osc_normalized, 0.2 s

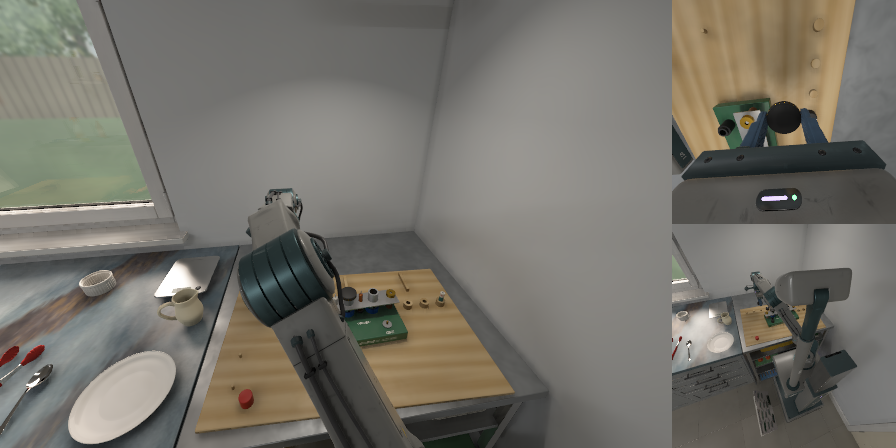R 611 190 1058, 1 1 -100, 100 1 1, 46. Base. Camera 14 137 1538, 87 -13 -48, -14 -99 0

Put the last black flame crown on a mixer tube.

[-0.092, -0.336, 0.009, -0.007, 0.011, -0.007, 0.33, 0.000, 0.000, 0.000]
